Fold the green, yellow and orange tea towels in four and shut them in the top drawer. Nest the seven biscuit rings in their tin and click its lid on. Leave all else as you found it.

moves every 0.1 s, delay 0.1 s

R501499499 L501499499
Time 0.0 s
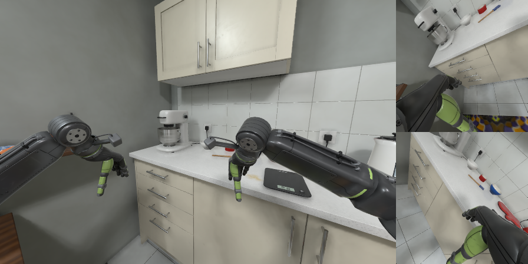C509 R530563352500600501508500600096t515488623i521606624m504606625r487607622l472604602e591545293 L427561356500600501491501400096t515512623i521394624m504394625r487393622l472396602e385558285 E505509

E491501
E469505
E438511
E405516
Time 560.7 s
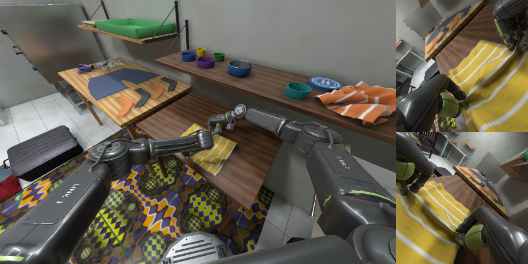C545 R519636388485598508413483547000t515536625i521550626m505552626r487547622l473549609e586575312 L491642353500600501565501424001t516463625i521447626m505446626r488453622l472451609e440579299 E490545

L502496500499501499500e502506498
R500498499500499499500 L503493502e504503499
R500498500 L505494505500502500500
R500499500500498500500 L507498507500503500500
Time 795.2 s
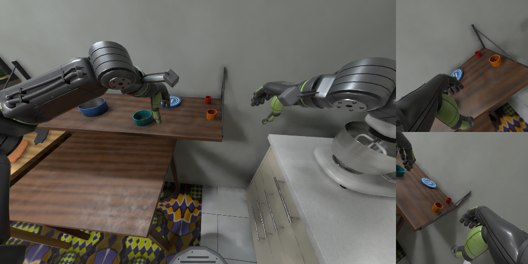C540 R549559339490594533475465590056t515511624i521582625m504582625r487583622l472585609e626542264 L469564346502599514486514402071t515496625i521410626m504410626r487410622l473410609e395545293 E500540

hold
hold
hold
hold
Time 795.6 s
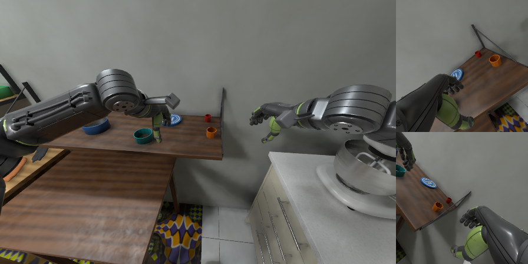C535 R549561338490594533475465590056t515511624i521582625m504582625r487583622l472585609e626544264 L469566346502599514486514402071t515496625i521410626m504410626r487410622l473410609e395547292 E500535

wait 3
Lt500503500i500496500m500498500r500506499l500499500
Lt500509500i501490500m501493500r501528491l502515502
Lt500514499i502489500m502487500r502546469l505541492
Lt500513499i502489499m502486500r503539452l507551466
Lm501491499r502519460l504531452
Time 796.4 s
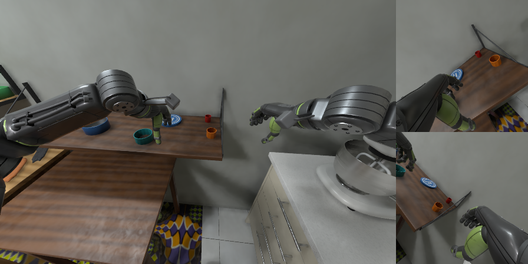C535 R549561338490594533475465590056t515511624i521582625m504582625r487583622l472585609e626544264 L469566346502599514486514402088t515505625i522401626m505403626r488441610l475431610e395547292 E500535

Lr501504480l501508463
Ll499498483
Lr500500498l500498496
Lr500500498l500500498
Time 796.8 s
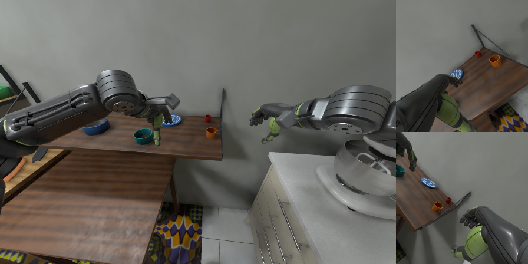C535 R549561338490594533475465590056t515511624i521582625m504582625r487583622l472585609e626544264 L469566346502599514486514402096t515512623i523395624m506394625r490460570l479462563e395547292 E500535

Lr500500498l500500499
Rt500499500i500501500 Lr500500498
Rt500494501i501507501m500504500r500494498l500498500 Lr500500498
Rt500486501i502515501m501512501r501476489l502483499
Rt500481499i502516500m502519500r502459466l506460485
Rt500483498i502515498m502519500r502467451l507458463
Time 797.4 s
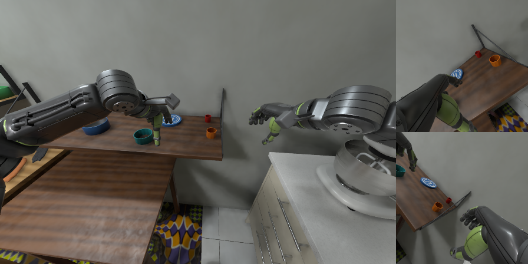C535 R549561338490594533475465590069t515504625i522591626m504587626r488573618l473579609e626544264 L469566346502599514486514402096t515512623i523395624m506394625r490460567l478461560e395547292 E500535

Rr502485459l504476458
Rl501494469
Rl500500489
hold
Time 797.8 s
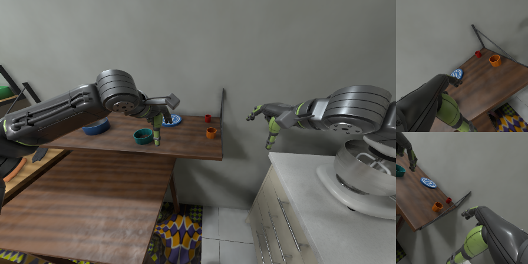C535 R549561338490594533475465590096t515488623i524605624m506606626r490540568l479538565e626544264 L469566346502599514486514402096t515512623i523395624m506394625r490460567l478461560e395547292 E500535

Rl501500498
hold
R498499501t500515502i500486501m500490500l500501497
R494500506500501499500t500517502i500485501m500488500
R490500513500503499500i500488500m500489499
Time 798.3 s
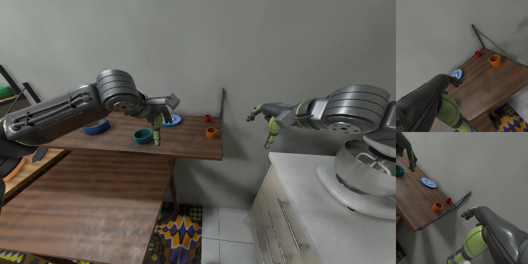C535 R549561338490594534475465590096t515491624i524601625m506603626r490540566l479539561e625544264 L469566346502599514486514402096t515512623i523395624m506394625r490460567l478461560e395547292 E500535

R486500518499504498500t500509500i500489500m500489500
R484501522499505498500t500509499i500495500m500488500
R482501525500505498500t500504499i500495500m500490500
R481501526500505497500t500503500i500497500
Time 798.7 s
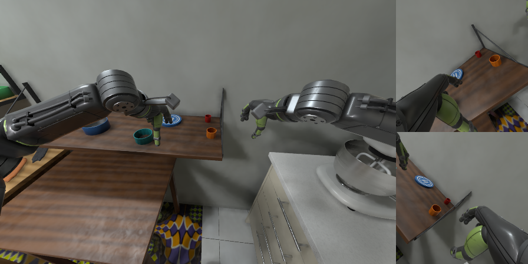C535 R544562346494594533479467592063t515508625i524585626m506587626r490540566l479539560e619541274 L469566346502599514486514402096t515512623i523395624m506394625r490460567l478461560e395547292 E500535

R481501526499505497500t500503500m500499500r500500499
R481500526500506498500t500512499i500494499m500496499r500500498l500500498e472491527
R481500526500506498500t500502500i500499500m500498500r499500500l500500499e471489524
R481500527500505497500t500498500m501500500r500500501l500500501
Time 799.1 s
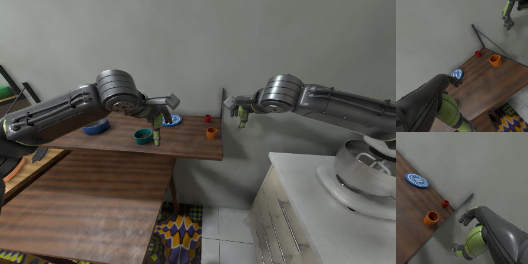C535 R535563359501595532487469594048t515517624i523579625m506580625r490540565l479539559e608537286 L469566345502599514486514402096t515512623i523395624m506394625r490460567l478461560e395547292 E500535

R482501527500505497500r500500501l500500501
R482502526500505498500m500501500
R482502526500505498500
R483503527500505498500
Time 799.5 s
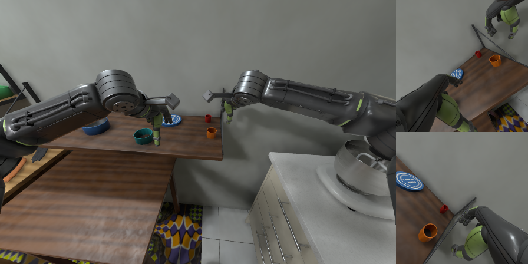C535 R527564371507595530493470595053t515513624i524581626m506581625r490540566l478539560e596534295 L469566345502599514486514402096t515512623i523395624m506394625r490460567l478461560e395547292 E500535

R484505527500505498500
R486507527500504498500
R486509527500504499500e468503513
R487510526500504499500
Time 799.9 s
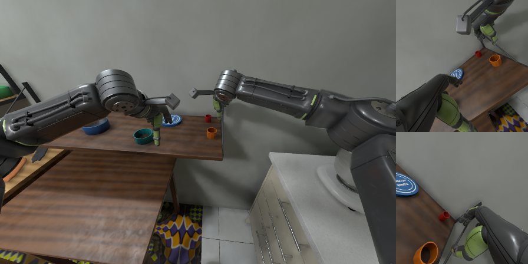C535 R521566382511595528498472596053t515513624i524581626m506581625r490540566l478539560e582535302 L469566345502599514486514402096t515512623i523395624m506394625r490460567l478461560e395547292 E500535

R487510526500504499500
R488510525500503499500
R489509524500503499500
R491507520501503499500
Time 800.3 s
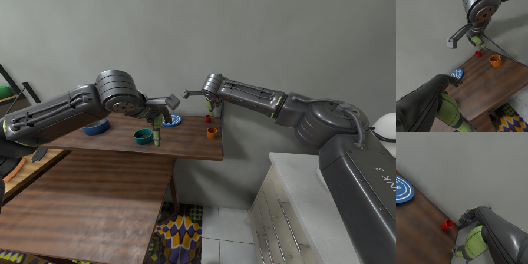C535 R515572395515595526503473596053t515513624i524581626m506581625r490540566l478539560e567538307 L469567345502599514486514402096t515512623i523395624m506394625r490460567l478461560e395547291 E500535

R493506515
R496504509501501500500
R499501503
hold
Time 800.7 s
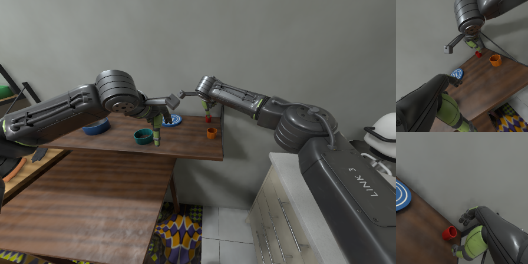C535 R512575402516595526506473596053t515513624i524581626m506581625r490540566l478539560e557541309 L469566345502599514486514402096t515512623i523395624m506394625r490460567l478461560e395547291 E500535

R502498498500500500500
hold
hold
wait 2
R502499499
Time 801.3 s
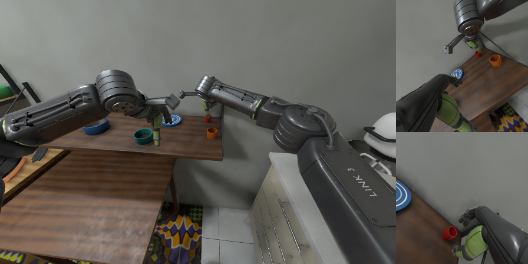C535 R512575402516595526506473596053t515513624i524581626m506581625r490540566l478539560e556542309 L469566345502599514486514402096t515512623i523395624m506394625r490460567l478461560e395547291 E500535

hold
R502499498
hold
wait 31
R502501500
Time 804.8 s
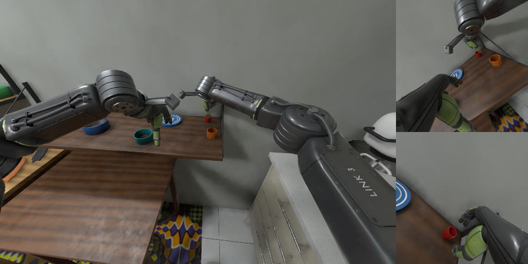C535 R512575402516595526506473596053t515513624i524581626m506581625r490540566l478539560e557542309 L469566345502599514486514402096t515512623i523395624m506394625r490460567l478461560e395547291 E500535

R502503502
R502505504
R502507506
R502509507
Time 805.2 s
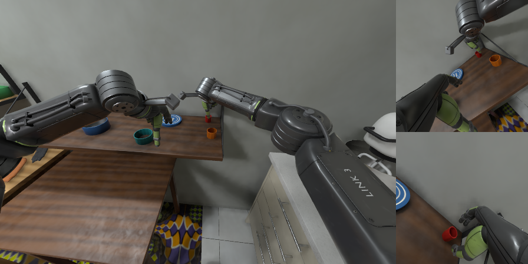C535 R513577403516595526506473596053t515513624i524581626m506581625r490540566l478539560e556543309 L469566345502599514486514402096t515512623i523395624m506394625r490460567l478461560e395547291 E500535

R502510507
R502510505
R502511502
R501512500
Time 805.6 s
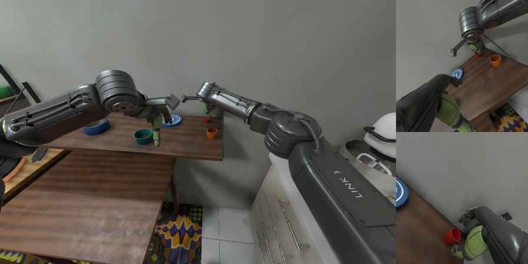C535 R513582407516595526506473596053t515513624i524581626m506581625r490540566l478539560e553546309 L469566345502599514486514402096t515512623i523395624m506394625r490460567l478461560e395547291 E500535

R501510500
R502508499
R502506499
hold
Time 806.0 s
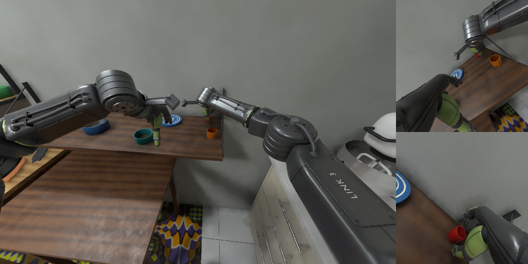C535 R513586407516595526506473596053t515513624i524581626m506581625r490540566l478539560e552549310 L469566345502599514486514402096t515512623i523395624m506394625r490460567l478461560e395547291 E500535

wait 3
R501499498
R501499498t500505500i500495500m500495500
hold
Rt500505500i500495500m500495500
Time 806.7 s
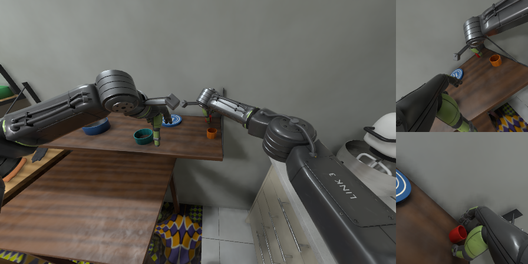C535 R513587407516595526506473596051t515514624i524580626m506580625r490540566l478539560e552549310 L469566345502599514486514402096t515512623i523395624m506394625r490460567l478461560e395547291 E500535

Rt500504500i500495500m500495500
Rt500504500i500495500m500495500
Rt500504500i500495500m500495500
Rt500504500i500494500m500495500
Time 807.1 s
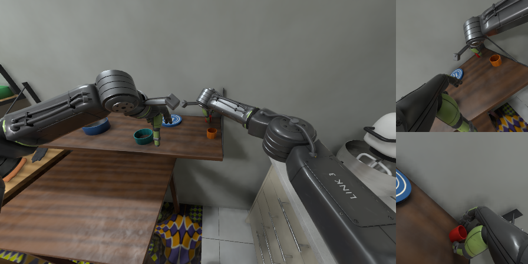C535 R513587407516595526506473596038t515520624i524573626m506573625r490540566l478539560e552549310 L469566345502599514486514402096t515512623i523395624m506394625r490460567l478461560e395547291 E500535

Rt500504500i500494500m500495500
Rt500504500i500494500m500495500
Rt500499500i500499500m500495500
Rt500504499i500497499m500499499
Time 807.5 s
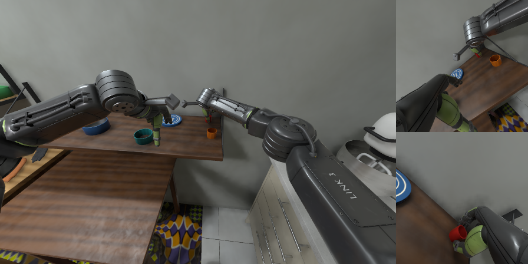C535 R513587407516595526506473596030t515522625i524567626m506567625r490540566l478539560e552549310 L469566345502599514486514402096t515512623i523395624m506394625r490460567l478461560e395547291 E500535

Rt501510498i499496499m500499499r500500497l501500498
Rt501508498i500497499m500500499
Rt501508499i500496499m500498499r500500497l501500497
Rr500500497
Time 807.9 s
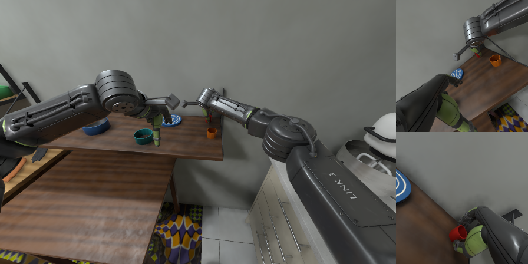C535 R513587407516595526506473596029t515523624i524567626m506567625r490540564l479539558e552549310 L469566345502599514486514402096t515512623i523395624m506394625r490460567l478461560e395547291 E500535

Ri499495499r500500497l500500498
Rr500500497l500500498
Rl500501498
Rr500501498l500501498
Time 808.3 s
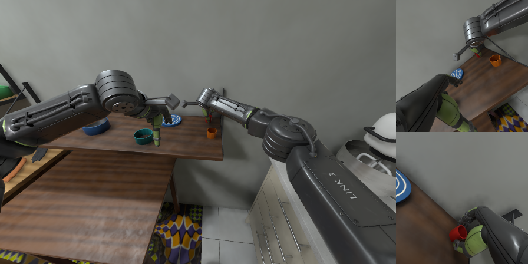C535 R513587407516595526506473596029t515523624i524567626m506567625r490540560l479539555e552549310 L469566345502599514486514402096t515512623i523395624m506394625r490460567l478461560e395547291 E500535

Rm500497500
Rt501508499l500501498
Rr499501499
Rm500497499
Rr500501499
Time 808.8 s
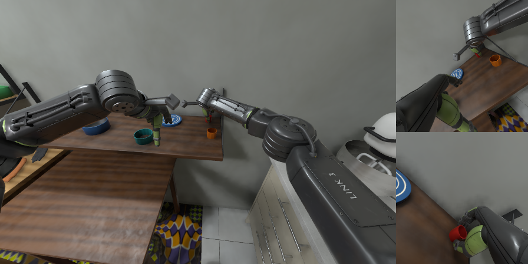C535 R513587407516595526506473596029t515523625i524567626m506567625r490541558l478541552e552549310 L469566345502599514486514402096t515512623i523395624m506394625r490460567l478461560e395547291 E500535

hold
Rt501509498i499494499r500501499
Rr500501499l500501499
hold
Rr500501499
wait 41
R501493496 Lt500488501i500509501m500508500
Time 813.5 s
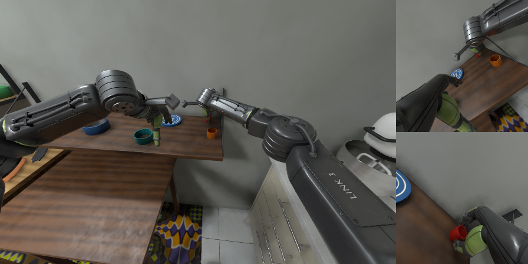C535 R513587407516595526506473596029t515523624i524567626m506567625r490543556l478542551e552549310 L469566345502599514486514402096t515512623i523395624m506394625r490460567l478461560e395547291 E500535

R500486494 Lt500483501i500514501m500513500
R500478492501500499500e501486498 L501499499i500513500m500513500
R500474489 Lt500494500i500504500m500506500
R503471484 L501499499t500498500i500503500m500505500
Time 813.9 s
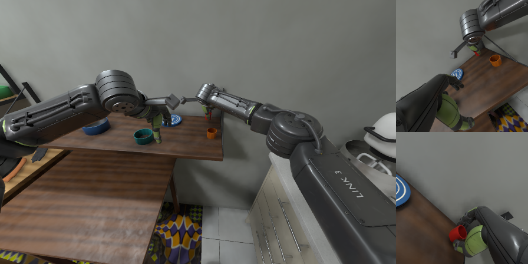C535 R512580405517595527505472596029t515523624i524567626m506567625r490543556l478542551e553546309 L469567345502599514486514402073t515496624i523409625m506407625r490460567l478461560e395547291 E500535

R505473479500499501500 Lm500504500
R508475476500498501500 L502499500
R509477474499497500500
R511479473 L502499500
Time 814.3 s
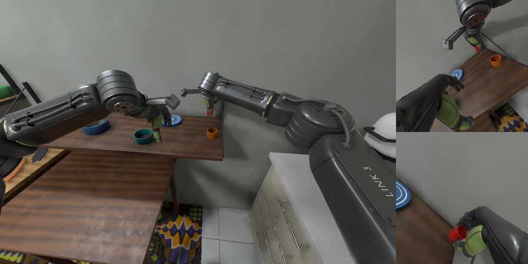C535 R514569397516595527504472596029t515523624i524567626m506567625r490543556l478542551e562539308 L469567346502599514486514402069t515495624i523411625m506411625r490460567l478461560e395547291 E500535

R512481473499498500500e525486491 L502499500
R515485472500497500500 L503499501
R519489472500497500500t502509498i499494498 L505499502
R522494473499498500500 L507499503
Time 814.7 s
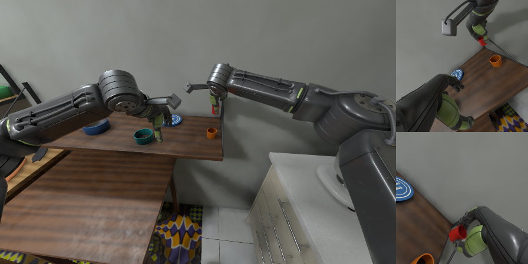C535 R520563385515595528499472596029t515523624i524567626m506567625r490543556l478542551e574533304 L470567347502599514486514402069t515495624i523411625m506412625r490460567l478461560e396547292 E500535

R524496474499498501500 L508499503499500500500
R524498475499497500500 L507499504
R524498475500497500500 L507499504
R523498474500498500500e529500483 L508499504500500501500
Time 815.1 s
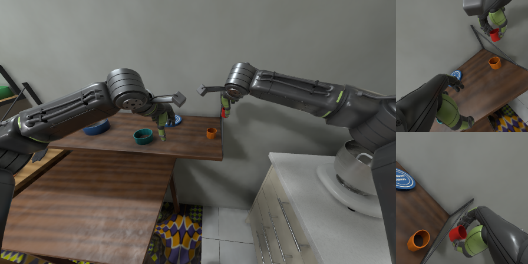C535 R530561375514595528496472596029t516523624i524567625m506567625r490543556l478542551e588533298 L473567349502599513486513402069t515495624i523411625m506412625r490460567l478461560e398547294 E500535

R523498473499498500500e528499481 L509499505
R523499473499497500500 L512499506499500500500
R523500474499497500500 L515500508
R522500474500497500500 L518501510499500500500
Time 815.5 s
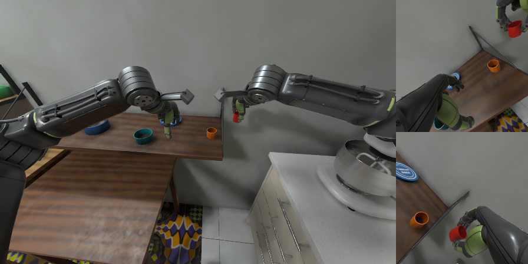C535 R540561364513595529492472596029t516523624i524567625m506567625r490543556l478542551e602533290 L477567352502599511486512402069t515495624i523411625m506412625r490460567l478461560e402546297 E500535

R521501473500497500500 L520502511498500501500
R521502472499497500500 L523502512
R521503472499498500500 L526501513499500500500
R520503473500498500500 L527501514498501500500
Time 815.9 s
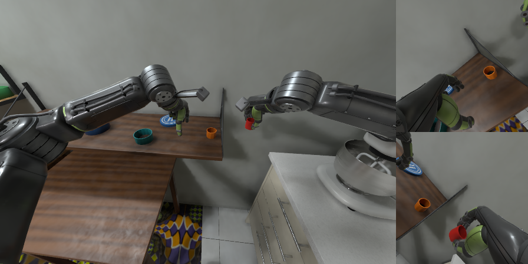C535 R549562352511595529488472595029t516523624i524567625m506567625r490543556l478542551e613536280 L486568357501600509486509401069t515495624i523411625m506412625r490460567l478461560e411545302 E500535

R519502473500497500500 L526502514498501500500
R518502474499497500500e519507472 L526503514499500500500e529496509
R516502476499497500500 L527504515499500500500
R512501481 L527506515498500500500
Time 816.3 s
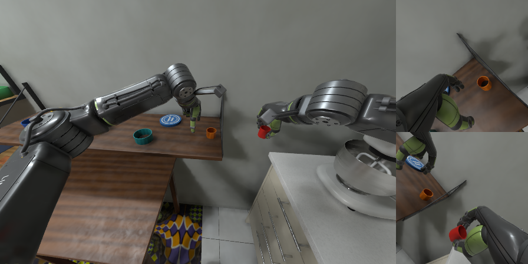C535 R557564342510595530484472595029t516523624i524567625m506567625r490543556l478542551e622540269 L498569364500600506485506401069t515495624i523411625m506412625r490460567l478461560e424544307 E500535

R508500487 L526509515497500500500
R505499492t500509498i499495499m500497499 L524510514498500500500
R503499494 L521509512499500500500
R501499495 L517507509499500500500
